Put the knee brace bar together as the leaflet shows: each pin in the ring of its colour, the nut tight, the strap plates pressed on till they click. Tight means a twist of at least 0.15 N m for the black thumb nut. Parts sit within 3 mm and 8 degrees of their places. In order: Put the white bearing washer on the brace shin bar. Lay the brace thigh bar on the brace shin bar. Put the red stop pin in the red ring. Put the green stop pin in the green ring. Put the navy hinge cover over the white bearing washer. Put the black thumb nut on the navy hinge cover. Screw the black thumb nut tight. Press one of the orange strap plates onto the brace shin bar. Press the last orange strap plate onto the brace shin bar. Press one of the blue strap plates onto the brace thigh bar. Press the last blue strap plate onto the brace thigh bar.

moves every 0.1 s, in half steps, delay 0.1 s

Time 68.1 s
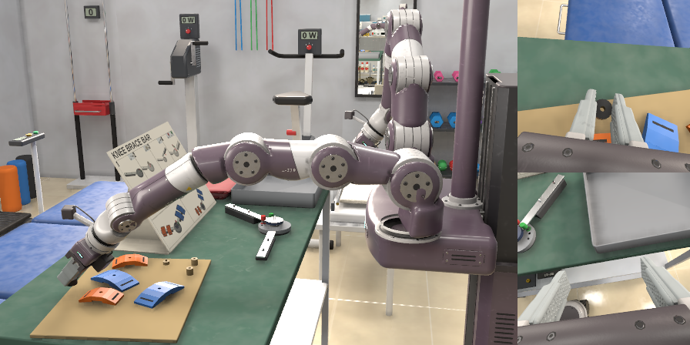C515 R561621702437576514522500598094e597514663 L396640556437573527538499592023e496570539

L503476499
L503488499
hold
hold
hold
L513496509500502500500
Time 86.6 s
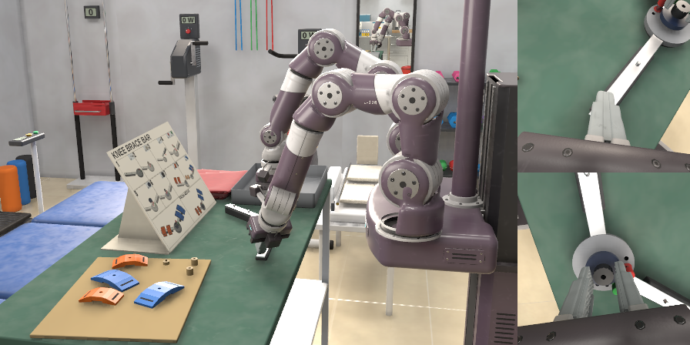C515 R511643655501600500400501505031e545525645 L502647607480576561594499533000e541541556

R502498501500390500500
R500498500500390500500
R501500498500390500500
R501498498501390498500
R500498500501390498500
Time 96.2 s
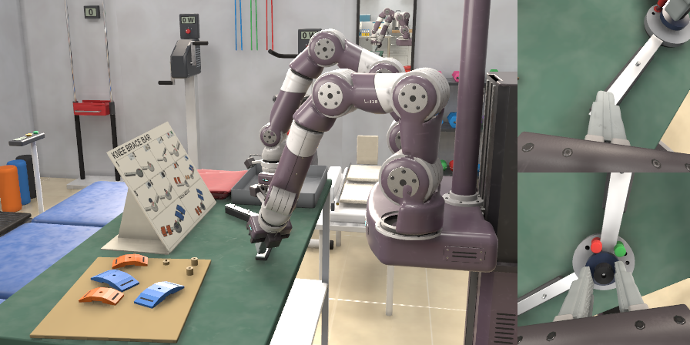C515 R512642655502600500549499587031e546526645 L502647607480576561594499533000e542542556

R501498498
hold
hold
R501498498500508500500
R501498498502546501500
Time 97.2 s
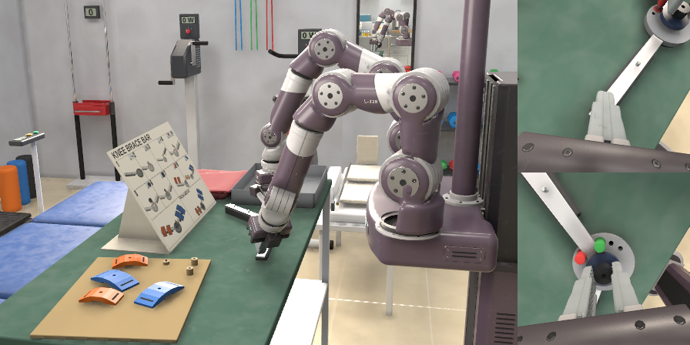C515 R512642655501600500598499520024e546526644 L502647607480576561594499533000e542542556

R501498498500612500500
R501498498500612500500
R501498498499610502500
R501498498500610500500
R501498498500610500500
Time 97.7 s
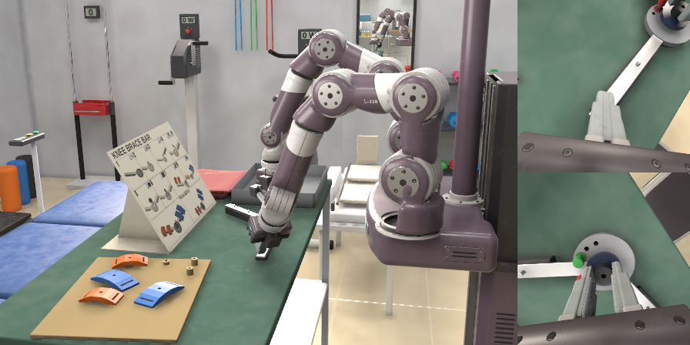C515 R512642655501600499567499425024e546526644 L502647607480576561594499533000e542542556

R501498498502610501500
R501498498502612501500
R501498498500612500500
R501498498499610502500
R501498498499610502500
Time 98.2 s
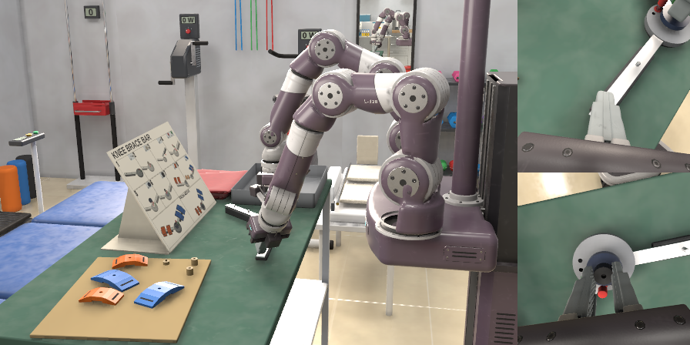C515 R512643655502600500469500405024e546526644 L502647607480576561594499533000e542542556

R501498498500610500500
R501498498500610500500
R501498498500610500500
R501498498500612500500
R501498498500612500500
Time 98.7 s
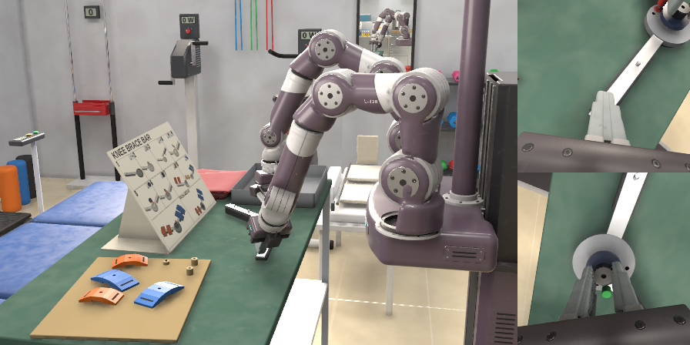C515 R512643655502600500402502478024e546526644 L502647607480576561594499533000e542542556

R501498498502610501500
R501498498502610501500
R501498498499610502500
R500498500499610502500
R500498500500612500500
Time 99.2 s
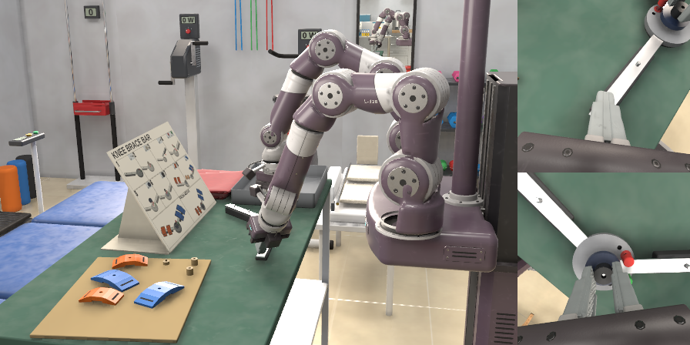C515 R512643655501600499440501580024e546526644 L502647607480576561594499533000e542542556

R501498498502612501500
R501498498502602501515
R501498498500564500506
hold
R500500500
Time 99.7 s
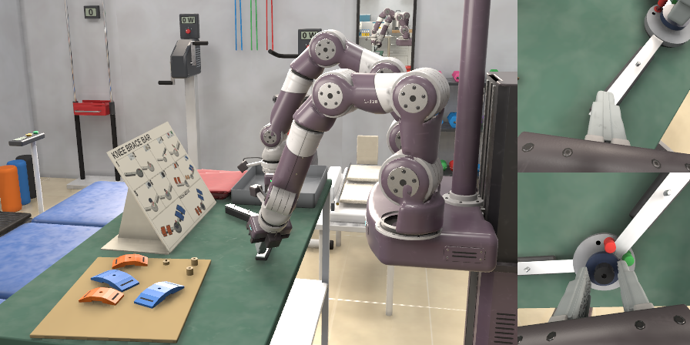C515 R512642655501600499506501600030e546526644 L502647607480576561594499533000e542542556

hold
hold
hold
R501498498500454500500
R501498498500408500500
R500498500500390500500
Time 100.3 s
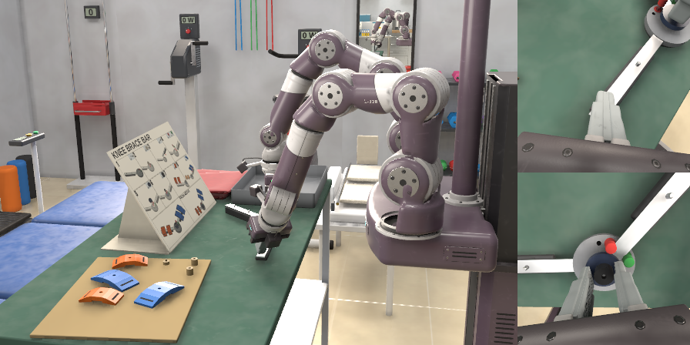C515 R511643655501600500493501600030e546526644 L502647607480576561594499533000e542542556

R502498501500390500500
R503498499500390500500
R501500498500390500500
R501500498500390500500
R500498500500390500500
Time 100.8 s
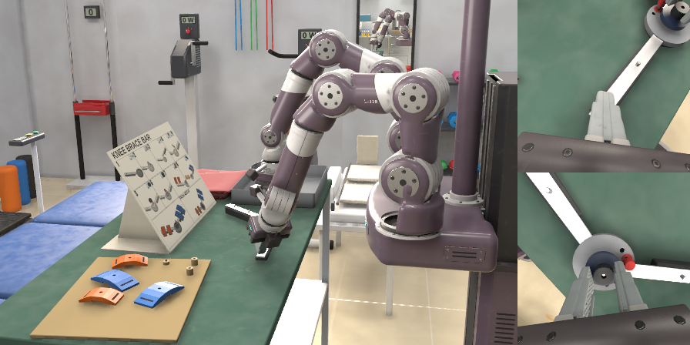C515 R511643655501600500411501545030e546526644 L502647607480576561594499533000e542542556

R502498501500388500500
R502498501500388500500
R501498498500390500500
R501498498501390498500
R501500498501390498500
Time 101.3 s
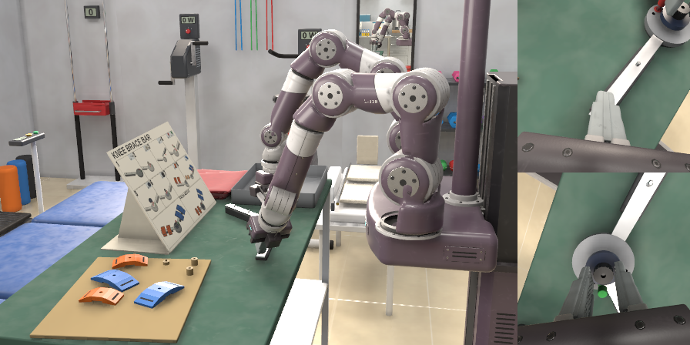C515 R511642655501600500416500445030e546526644 L502647607480576561594499533000e542542556

R500500500500390500500
R502498501500390500500
R503498499501390498500
R501498498501390498500
R500498500500388500500
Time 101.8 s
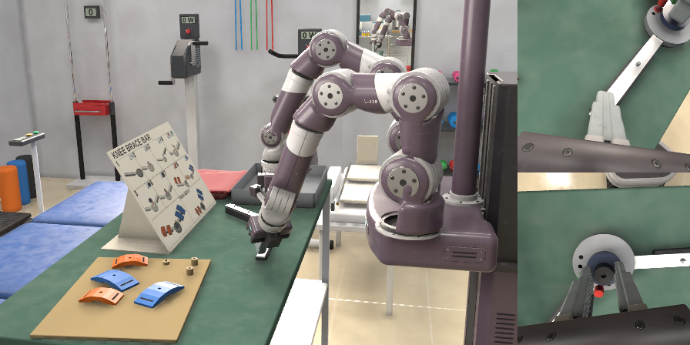C515 R512643655501600500505500400030e546526644 L502647607480576561594499533000e542542556

R500498500500390500500
R501498498500390500500
R501500498500390500500
R502500501500390500500
R502498501500390500500
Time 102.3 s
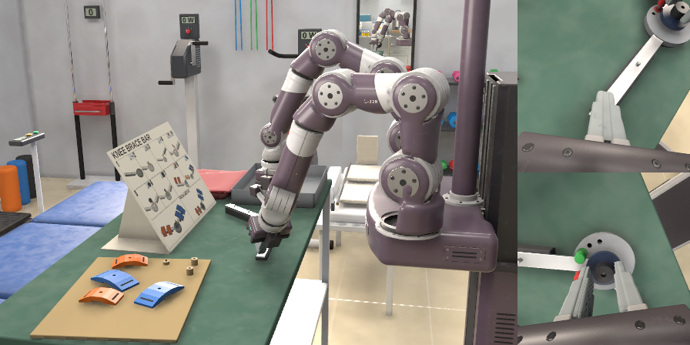C515 R511642655501600500589499453030e546526644 L502647607480576561594499533000e542542556

R501498498500388500500
R501498498500388500500
R500498500500390500500
R500498500500390500500
R503500499500398500500
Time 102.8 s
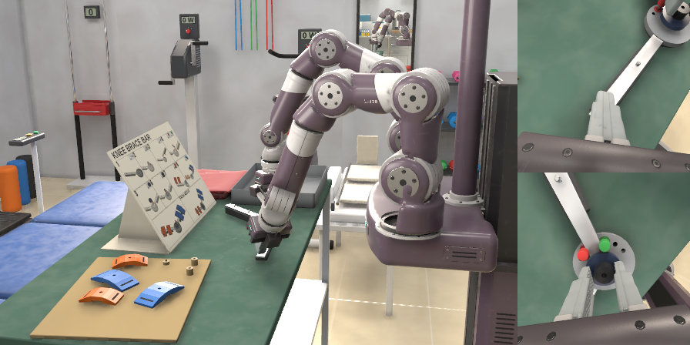C515 R511642655501600500585499553030e546526644 L502647607480576561594499533000e542542556

R503500499500436500500
R500498500
R500498500500496500500
R501498498500500500487
hold
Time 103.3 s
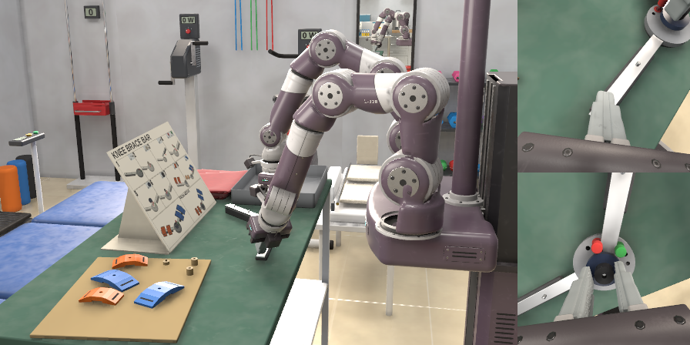C515 R511642655502600500549500587030e546526644 L502647607480576561594499533000e542542556

hold
hold
R500498500500508500500
R500498500500546500500
R500498500502588501500
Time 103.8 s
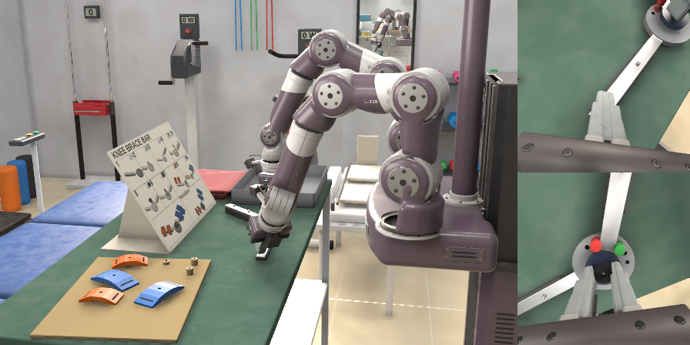C515 R511642655502600500551499586023e546526644 L502647607480576561594499533000e542542556

R500498500502608501500
R500498500500610500500
R502498501500610500500
R502498501502610501500
R502498501502610501500
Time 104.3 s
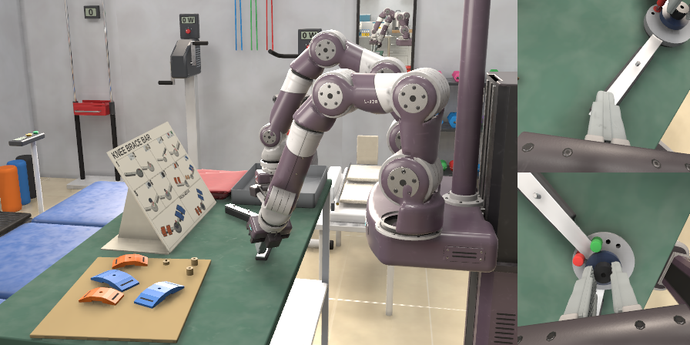C515 R511642655502600499600499509023e546526644 L502647607480576561594499533000e542542556

R502498501500610500500
R502500501500610500500
R502498501502612501500
R503498499502612501500
R503500499500610500500
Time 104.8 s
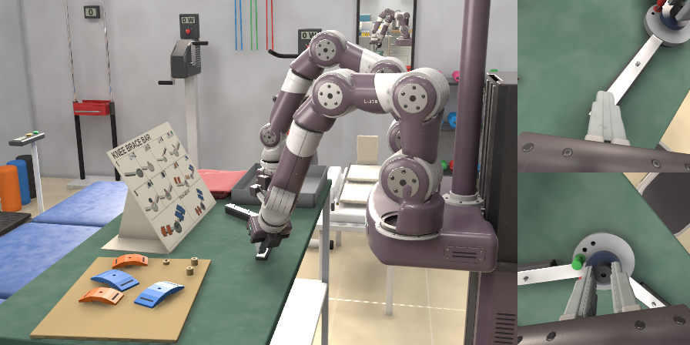C515 R511642655501600500558499419023e546526644 L502647607480576561594499533000e542542556

R503500499500610500500
R503498499500610500500
R503498499500610500500
R501498498500612500500
R501498498500612500500
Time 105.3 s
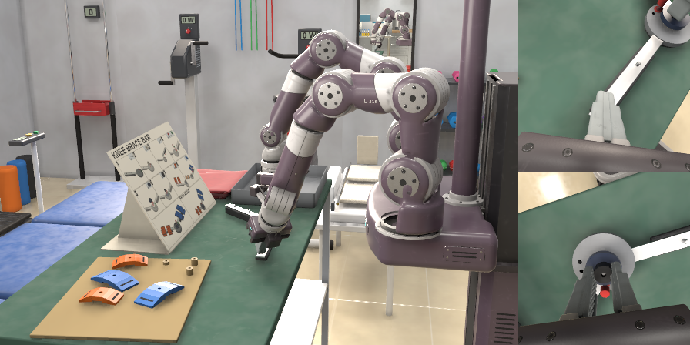C515 R511643655501600500460500408023e546526644 L502647607480576561594499533000e542542556

R501500498500610500500
R501498498500610500500
R499498497500610500500
R499498497500610500500
R499500497502612501500
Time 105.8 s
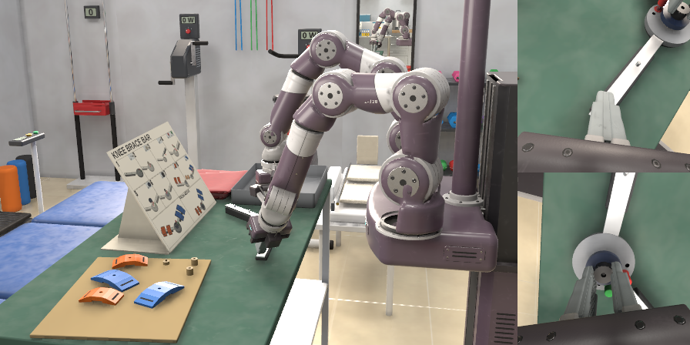C515 R512643655502600500400502499023e546526644 L502647607479576561594499533000e542542556

R499500497502612501500
R499498497499610502500
R499498497499610502500
R499498497499610502500
R499498497502610501500
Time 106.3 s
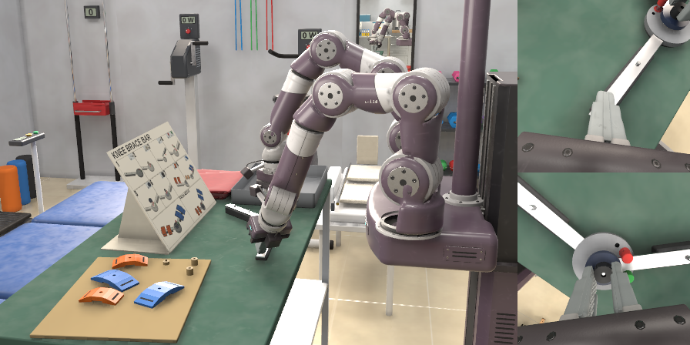C515 R512643655502600500440501580023e546526644 L502647607479576561594499533000e542542556

R499498497502604501514
R498498499500564500508
R498498499499522502500
hold
R501500498502500501500
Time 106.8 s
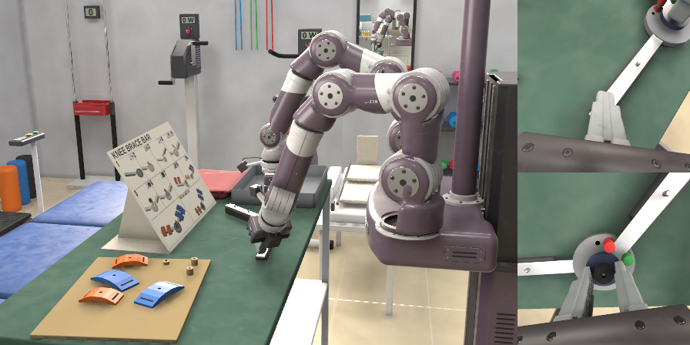C515 R511643655501600499506501600031e546526644 L502647607480576561594499533000e542542556

hold
hold
hold
R502498501500454500500
R502498501500408500500
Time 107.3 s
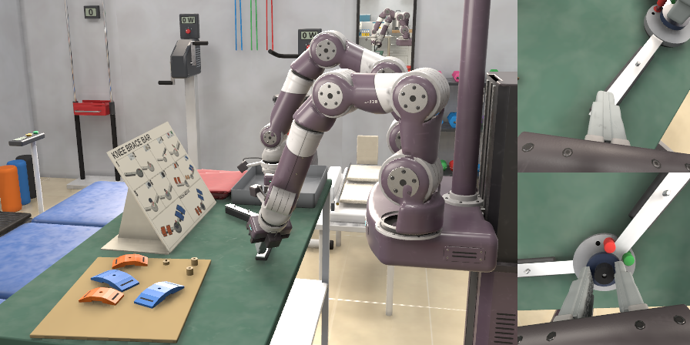C515 R511643655501600500502500600031e546526644 L502647607480576561594499533000e542542556

R501498498500390500500
R501498498500390500500
R500498500500390500500
R500498500501388498500
R501498498501388498500
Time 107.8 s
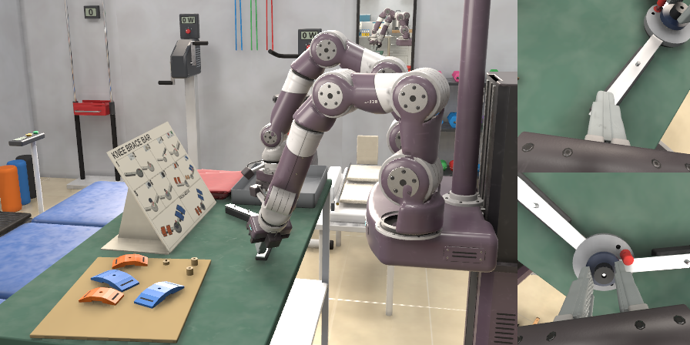C515 R511643655501600500422501563031e547526644 L502647607480576561594499533000e542542556

R503500499498390499500
R502500501498390499500
R500498500500390500500
R501498498500390500500
R501498498500390500500
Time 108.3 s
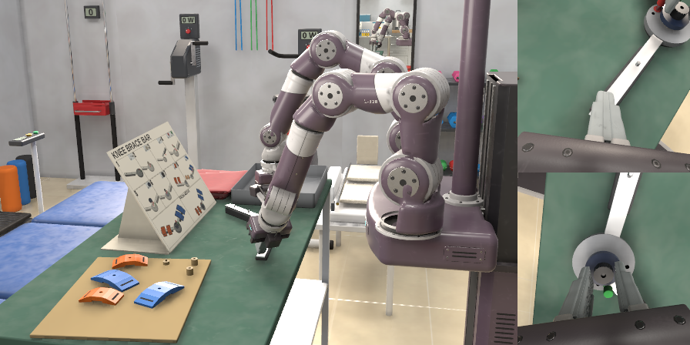C515 R511643655501600500407501464031e546526644 L502647607480576561594499533000e542542556

R503498499500390500500
R502498501500390500500
R500500500500388500500
R500500500501388498500
R501498498501390498500
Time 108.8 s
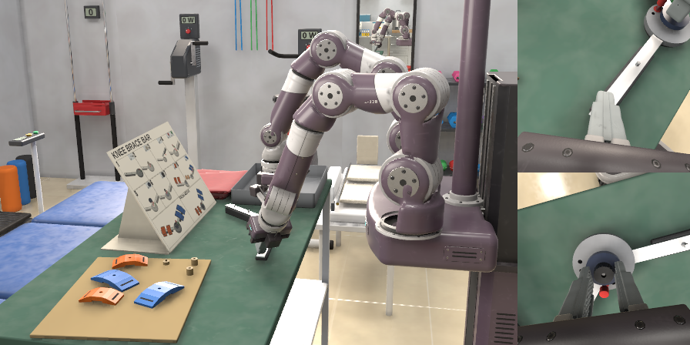C515 R511643655501600499484500401031e547526644 L502647607480576561594499533000e542542556

R501498498500390500500
R501498498500390500500
R502498501500390500500
R502498501500390500500
R501498498500390500500
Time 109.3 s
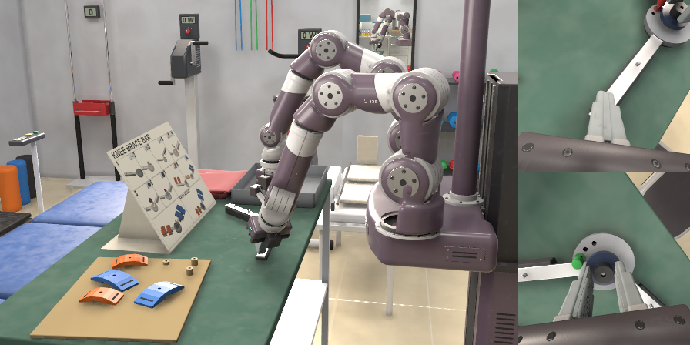C515 R511642655501600500583499445031e546526644 L502647607480576561594499533000e542542556

R501498498500388500500
R500498500500388500500
R502500501500390500500
R503500499500390500500
R501498498500390500500
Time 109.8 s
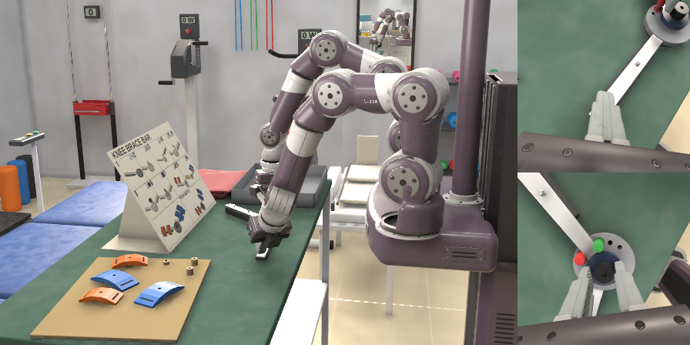C515 R511642655501600500594499535031e546526644 L502647607480576561594499533000e542542556

R501498498500398500500
R500498500500436500500
hold
hold
R503500499500500500484
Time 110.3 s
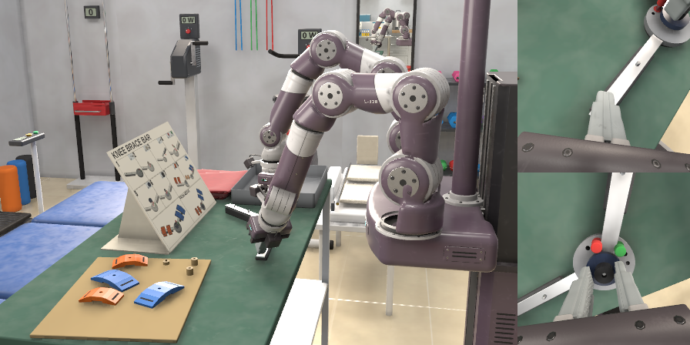C515 R511642655502600500549499587031e546526644 L502647607480576561594499533000e542542556

hold
hold
hold
R501498498500508500500
R501498498500546500500
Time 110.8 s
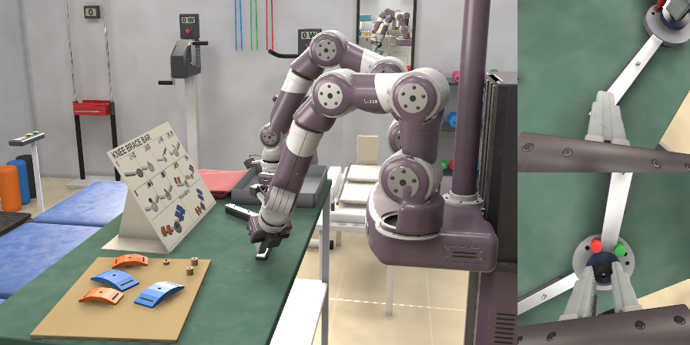C515 R511642655502600500550499587024e546526644 L502647607480576561594499533000e542542556

R501498498499588502500
R501498498499608502500
R501498498500610500500
R501500498500610500500
R501498498500610500500
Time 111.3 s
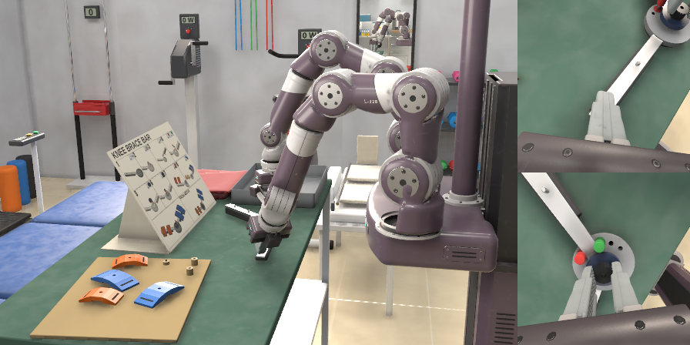C515 R511642655501600500598499520024e547526644 L502647607480576561594499533000e542542556

R501498498500610500500
R501498498500612500500
R501498498500612500500
R501498498500610500500
R501498498502610501500
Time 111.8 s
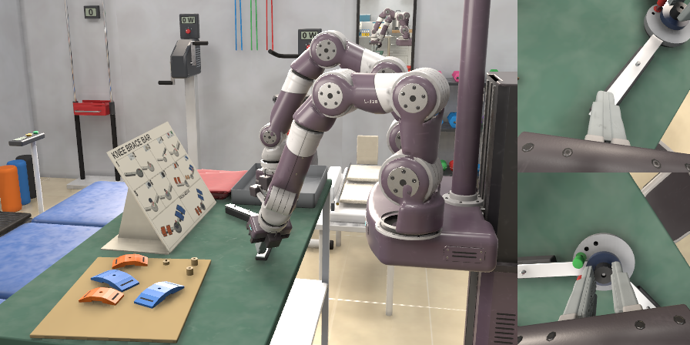C515 R511642655502600500567499425024e547526644 L502647607480576561594499533000e542542556

R501500498502612501500
R501500498499612502500
R501500498499612502500
R501500498500612500500
R501500498500612500500
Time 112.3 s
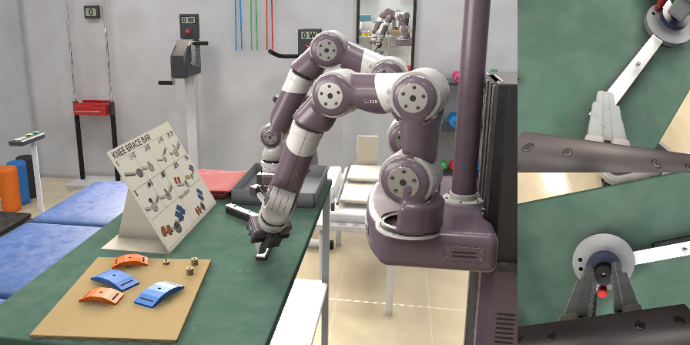C515 R511642655501600500470501404023e547526644 L502647607480576561594499533000e542542556

R501500498499614502500
R499500497499614502500
R498498495499614502500 L503506499
R498498495499614502500
R497498496499614502500
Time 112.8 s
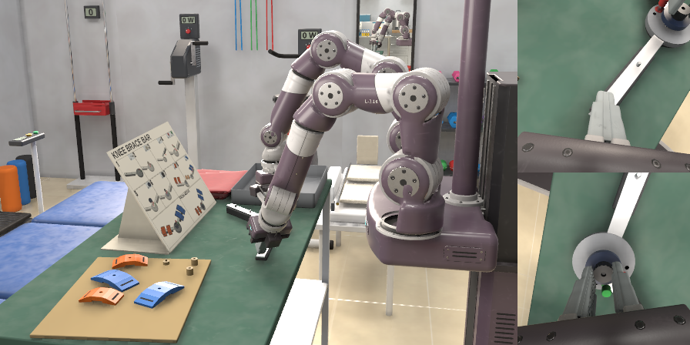C515 R512643655502600500403501478025e547526644 L502647607479576561594499533000e542542556

R498498499500612500500
R498498499500612500500
R498500499501612503500
R500500500501614503500
R500498500502614501500
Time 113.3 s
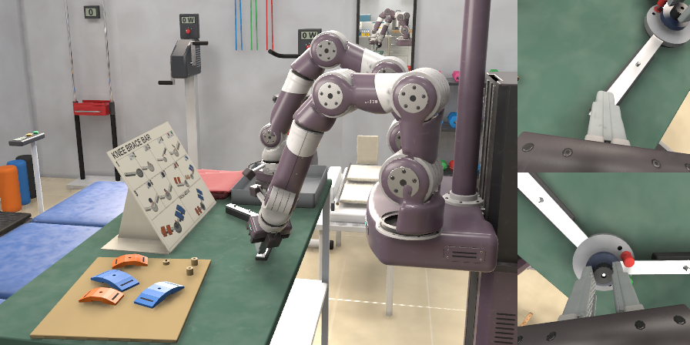C515 R511643655501600500431501572024e547526644 L501647607479576561594499533000e542542556

R500498500500614500500
R500498500500606500507
R500500500500566500500
R500500500502524501500
hold
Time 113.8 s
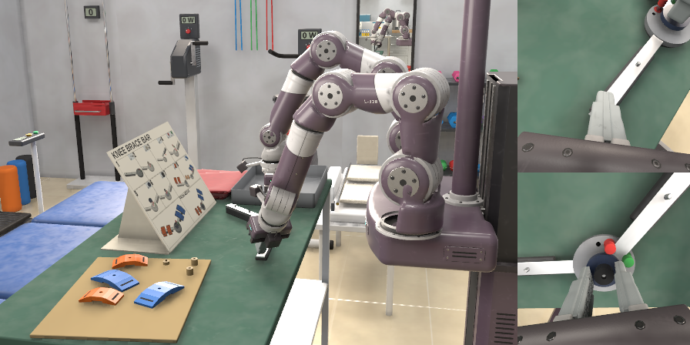C515 R511643655501600499505500600031e547527644 L502647607480576561594499533000e542542556

R503498499500500500500
hold
hold
R501486498 L503494499
R501470498 L503478499
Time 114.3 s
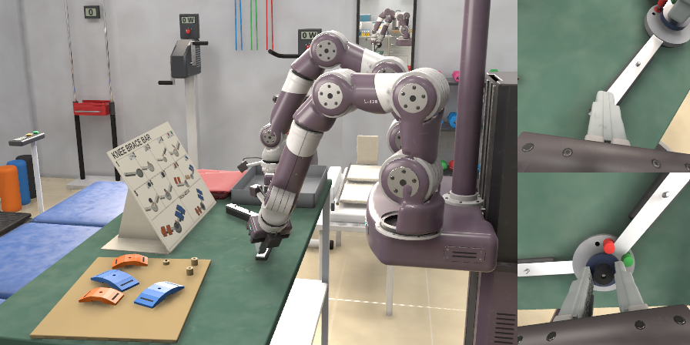C515 R511642655501600500506500600031e547526644 L502647607480576561594499533000e542542556

R506450501 L499452497
R513436509501502503500 L494438490500498500500
R536440530502506514500 L466446474500488500500
R557454552502508526540 L434464457502476501540
R567466566503510529540e586460513 L416478445502470501540
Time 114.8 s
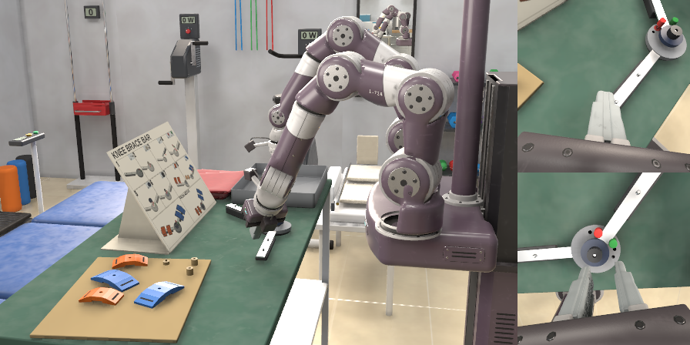C515 R516629660493600500509500600031e557518643 L496635603476576560592499539000e544533553

R571472571505512530540e583472509 L410486440501468503540
R574478570506512528523e580482506 L406490438501466503531
R574482565507510526500 L407492436501466503500
R563488557507508522500e560506493 L408492434501468503500
R548494543507506517500 L408494434501466503500
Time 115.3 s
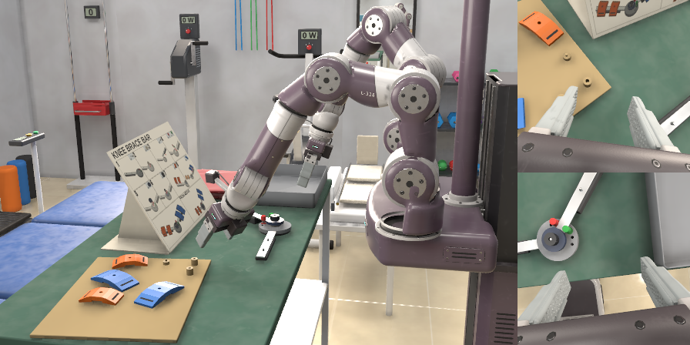C515 R534622677466594505518501598094e580512644 L472633588459575551577499563067e537533548

R533498528505506512500e522506498 L407496436501466503500
R521498520503504506500e510500503 L407498436501466503500
R512500511501502503500 L408498434500466504500
L409498433500466504500
R504500500 L409498433500466504500
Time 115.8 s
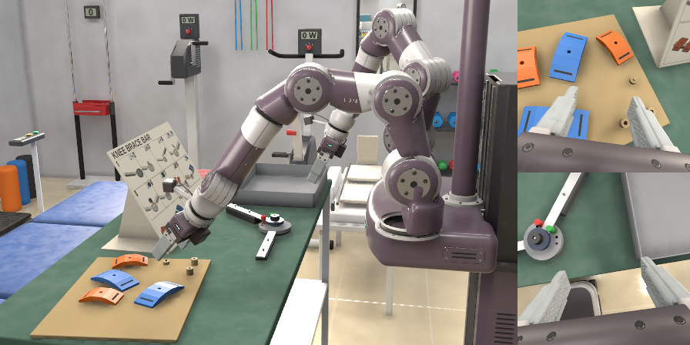C515 R540622683458590509521500598094e587513644 L447633571444574537555499583067e526537544

L410502435500466504500
L413504437500468504500
L417504439500470504500
L432502449501474503500
L449502460501478503500
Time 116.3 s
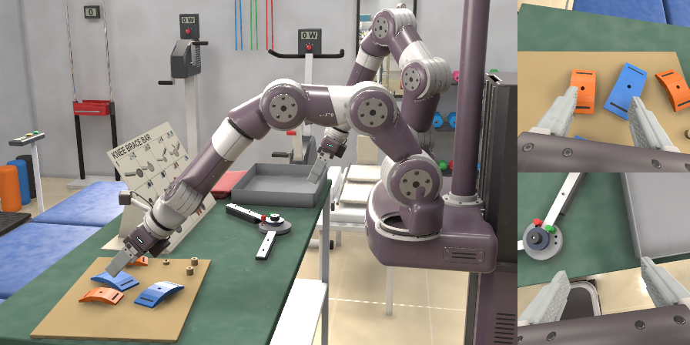C515 R540622683459591509522500598094e587513644 L424634555435573521530500595067e514544540

L466500471500486504500
L478498482498490504500
L488496489499494502500
hold
L498498499
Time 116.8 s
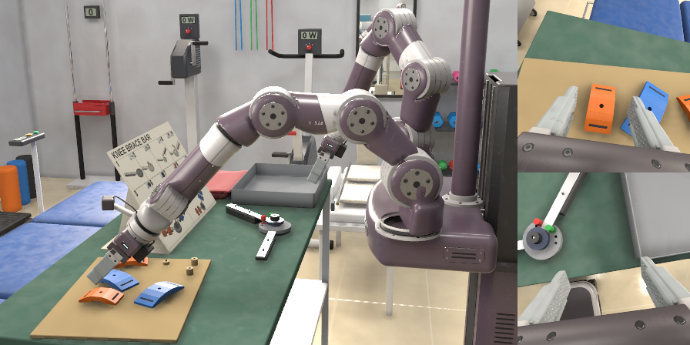C515 R541622683459591509522500598094e587513644 L417635549432572514520500598067e509548539

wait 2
L503498499
hold
L500500500
L496510503
L491524504501500498500
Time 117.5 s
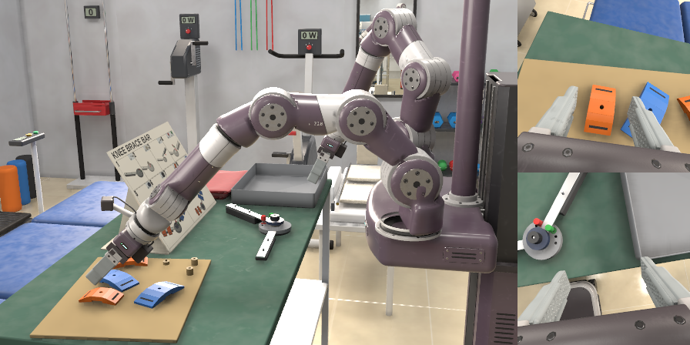C515 R541622683459591509522500598094e587513644 L416636549432572514520500598067e508549539

L488538505
L491544504
L495536502500502500500
L500522500
L501510498
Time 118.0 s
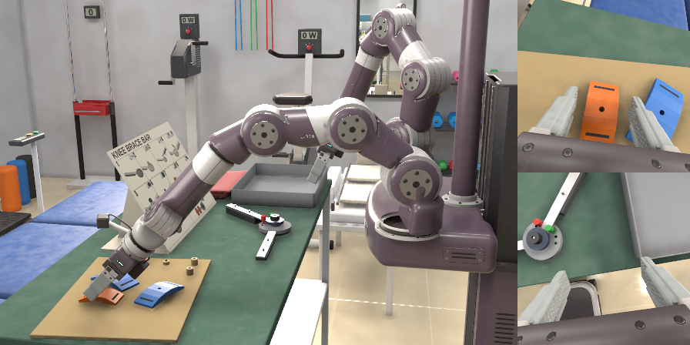C515 R540622683459591509522500598094e587513644 L414645550433573515521499598067e505557540

L503504499
hold
hold
hold
L503498499500500500468
hold
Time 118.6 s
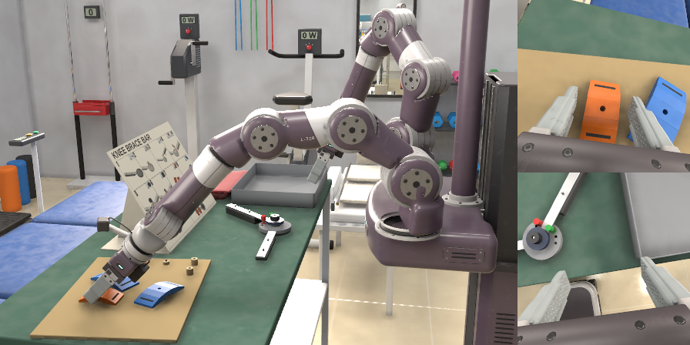C515 R541622683459591509522500598094e587513644 L414646550433573515521499598067e505558540

hold
L500498500
L500492500
L503480499
L503464499
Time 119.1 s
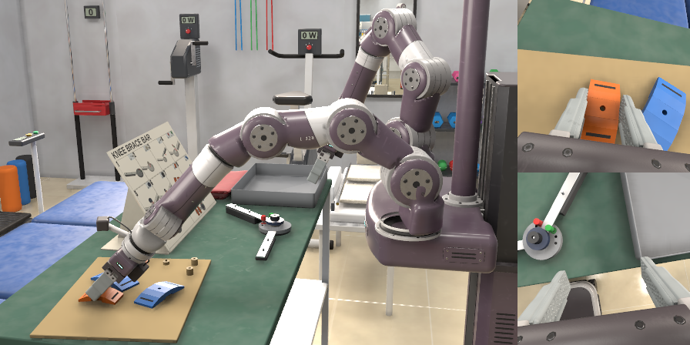C515 R540622683459591509522500598094e587513644 L414646550433573515521499598043e504558540

L504452500
L504452500
L503464499
L500478500
L500488500
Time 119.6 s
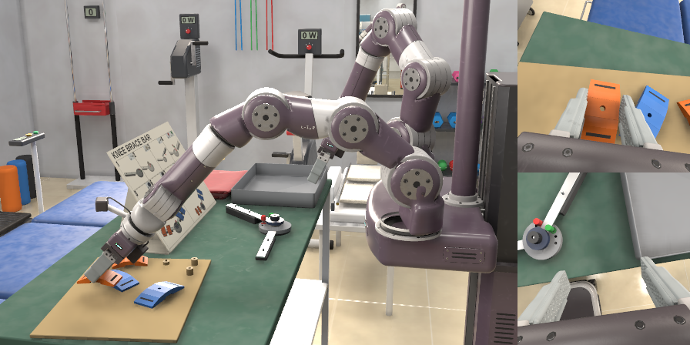C515 R541622683459591509522500598094e587513644 L414635550433573515521499598043e505549540

hold
hold
L515496510
L529496522
L550494542
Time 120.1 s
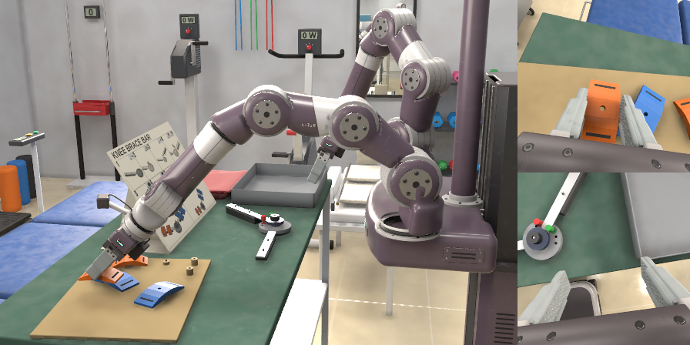C515 R540622683459591509522500598094e587513644 L415634552433573515521499598043e506547540

L569496558500498500500
R502498501 L582498567
L587500572
L587500572
L587502572
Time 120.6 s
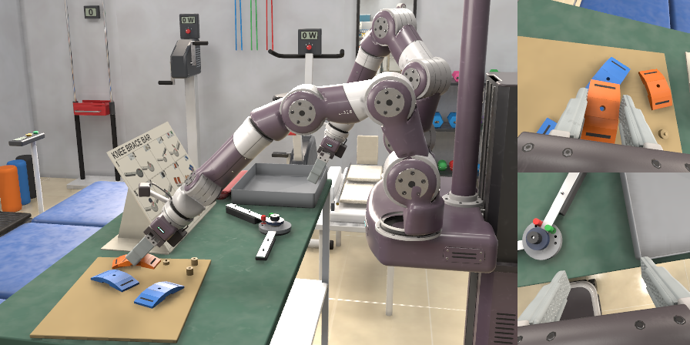C515 R541622683459591509522500598094e587513644 L434633568432572514520500598043e524548547

L587504572
L586506574e560502524
L584506573e545488526
L584506573e535482527
Re500498500 L584506573501498498500e531480532
